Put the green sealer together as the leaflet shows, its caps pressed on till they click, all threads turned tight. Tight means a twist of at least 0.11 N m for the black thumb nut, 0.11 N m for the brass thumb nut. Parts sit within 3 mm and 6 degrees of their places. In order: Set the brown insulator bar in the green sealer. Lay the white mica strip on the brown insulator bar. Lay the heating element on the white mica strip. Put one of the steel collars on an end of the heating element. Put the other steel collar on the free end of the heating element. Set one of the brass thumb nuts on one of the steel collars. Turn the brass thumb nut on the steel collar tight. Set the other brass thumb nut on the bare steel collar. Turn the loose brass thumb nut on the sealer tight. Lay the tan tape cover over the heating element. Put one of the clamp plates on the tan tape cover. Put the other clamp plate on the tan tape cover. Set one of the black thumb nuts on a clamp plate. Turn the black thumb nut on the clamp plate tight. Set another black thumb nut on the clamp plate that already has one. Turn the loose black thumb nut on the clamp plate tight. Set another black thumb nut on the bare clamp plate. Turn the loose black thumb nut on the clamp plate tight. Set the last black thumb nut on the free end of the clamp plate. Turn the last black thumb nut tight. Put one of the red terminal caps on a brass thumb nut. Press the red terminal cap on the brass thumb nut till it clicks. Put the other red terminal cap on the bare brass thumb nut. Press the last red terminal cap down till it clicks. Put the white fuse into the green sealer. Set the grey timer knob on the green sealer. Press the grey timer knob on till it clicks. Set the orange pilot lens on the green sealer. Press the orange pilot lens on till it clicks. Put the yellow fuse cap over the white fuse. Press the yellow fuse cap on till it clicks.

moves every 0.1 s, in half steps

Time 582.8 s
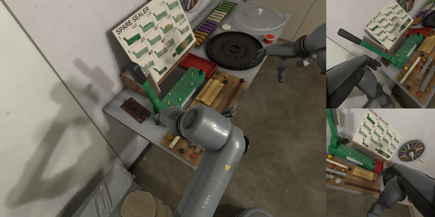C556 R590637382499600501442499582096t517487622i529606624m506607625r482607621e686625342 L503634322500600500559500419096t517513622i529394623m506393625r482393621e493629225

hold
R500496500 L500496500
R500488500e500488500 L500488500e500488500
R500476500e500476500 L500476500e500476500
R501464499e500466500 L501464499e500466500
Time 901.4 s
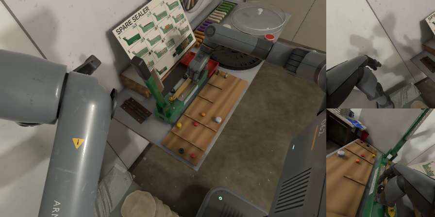C556 R533683417497600496426495433015t516524623i525568625m506544575r487540567e613626377 L440588305500600501585501447096t517513622i529394623m506393625r482393621e466584212

R462502535t501500500
R452500509i500498500 L496502501
R470502479i500496500 L497502503
R506500463t499502500i500501500
R537500463t499508499i500497499m500500499r500500499
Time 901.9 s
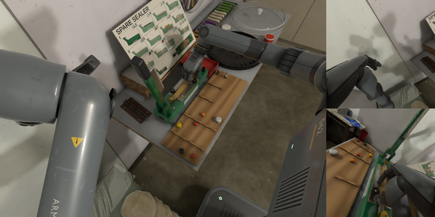C556 R528683415497600496426495433018t514521624i525568625m506544575r487540567e608627378 L439588306500600501585500447096t517513622i529394623m506393625r482393621e466584212

R544500490t502503500i500501500m500500501r500499500
R531500520r500500501
R494500537m500500501r500500501
R459502535t500498500
R451500510 L496502501
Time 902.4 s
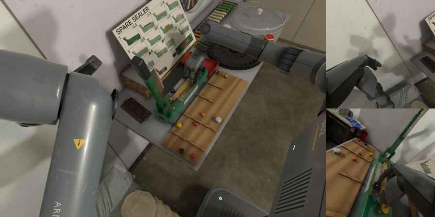C556 R528682420496600495426494433016t517525623i526570625m506544575r487540567e607626379 L440588305500600501585501447096t517513622i529394623m506393625r482393621e466584212

R466500480i500496500e494500500
R504500462
R537500463
R545502489t501503500i500501500
R531500520t503504500
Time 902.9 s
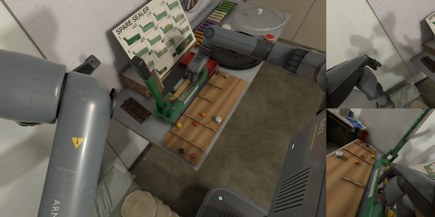C556 R532683415497600496426495433016t516524624i525568625m506544575r487540567e613626377 L440588305500600501585501447096t517513622i529394623m506393625r482393621e466584212

R494500540
R462500538 L497502503
R455500509
R469502477t500499500i500496499
R504500462t499500500
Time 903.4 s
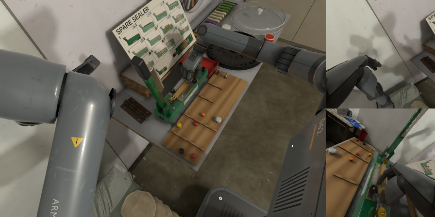C556 R526683417497600496426495433016t518523624i525568625m506544575r487540567e606626379 L439588305500600501585500447096t517513622i529394623m506393625r482393621e466584212

R534500460
R535500482t501502500
R520500506500498500500t502504499
R501500516500488500500
R487502513500476500500t501501500
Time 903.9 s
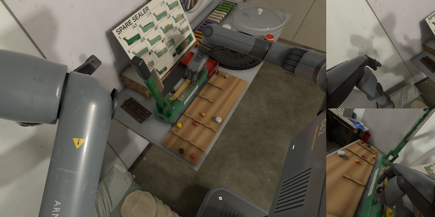C556 R531683416497600496431495428015t516525623i525568625m506544575r487540567e611626378 L440588305500600501585501447096t517513622i529394623m506393625r482393621e466584212

R484502510500470500500
R489500509499472499500
R496500504500484500500t500499500
hold
hold
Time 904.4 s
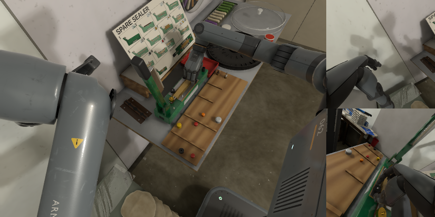C556 R529683417497600495443495418015t517524623i525568625m506544575r487540567e602624380 L440588305500600501585501447096t517513622i529394623m506393625r482393621e466584212

hold
hold
hold
hold
hold
R499500499t500502500i500498500
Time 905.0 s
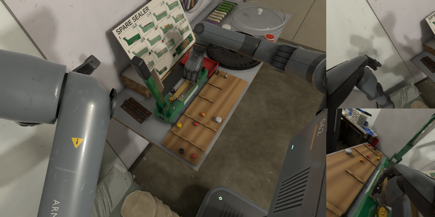C556 R529683417497600495443495418015t517524623i525568625m506544575r487540567e602624380 L440588305500600501585500447096t517513622i529394623m506393625r482393621e466584212

R499500499499498499500t500505500i500496500
hold
R497500497t500501500i500498500
R497500497t501512497i499490497m500500498r500500498
Rt502527491i498477490m500500497r500500497
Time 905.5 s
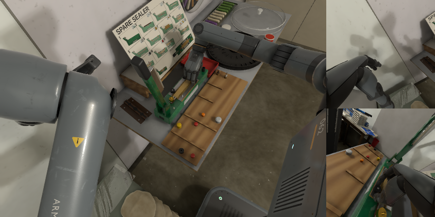C556 R529683417498600495444495418013t517525624i525564624m506544574r487540566e601624380 L440588306500600501585500447096t517513622i529394623m506393625r482393621e466584212

Rt504540483i497466482r500500497
Rm500500497r500500497 L499500499
Rt506539483i498469483m500500497r500500497
Rt506536485i498471485m500500497r500500497
Rt506532487i498475488m500500497r500500497
Rt505528490i498479491m500500497r500500497
